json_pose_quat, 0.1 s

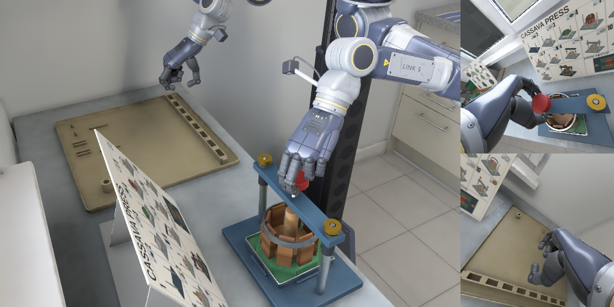R 429 -75 204, 0 0 -100, 99 -17 0, 20, tips 16 23 106, 17 71 108, 6 43 74, -10 41 66, -21 39 60. L 435 420 234, -1 -2 -100, -94 -34 2, 39, tips 16 -19 124, 24 -74 126, 6 -72 125, -10 -43 56, -22 -42 51. Base. Camera 860 855 725, -43 -68 -59, -84 54 -1
{"right": {"position": [0.429, -0.075, 0.204], "rotation": [0.001, 0.765, 0.644, 0.000], "gripper": 0.020, "thumb": [0.016, 0.023, 0.106], "index": [0.017, 0.071, 0.108], "middle": [0.006, 0.043, 0.074], "ring": [-0.010, 0.041, 0.066], "little": [-0.021, 0.039, 0.060]}, "left": {"position": [0.435, 0.420, 0.234], "rotation": [0.012, 0.819, -0.574, 0.002], "gripper": 0.039, "thumb": [0.016, -0.019, 0.124], "index": [0.024, -0.074, 0.126], "middle": [0.006, -0.072, 0.125], "ring": [-0.010, -0.043, 0.056], "little": [-0.022, -0.042, 0.051]}, "base": [0.000, 0.000, 0.000]}

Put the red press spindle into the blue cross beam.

{"right": {"rotation": [0.001, 0.765, 0.644, 0.001], "thumb": [0.016, 0.023, 0.107], "ring": [-0.010, 0.041, 0.065], "little": [-0.022, 0.039, 0.059]}, "left": {"position": [0.436, 0.420, 0.233], "rotation": [0.013, 0.713, -0.701, 0.000], "gripper": 0.025, "thumb": [0.018, -0.041, 0.119], "index": [0.023, -0.063, 0.123], "middle": [0.006, -0.062, 0.122], "ring": [-0.011, -0.042, 0.056], "little": [-0.021, -0.042, 0.050]}}
